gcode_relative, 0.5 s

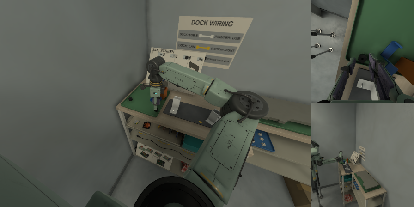R 662 213 908, 0 0 -100, 96 29 0, 37. Base. Head 23 42. Camera 232 33 1346, 68 29 -68, 39 -92 0

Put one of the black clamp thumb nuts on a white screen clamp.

G91 G1 X-0.1 Y1.0 Z-28.6
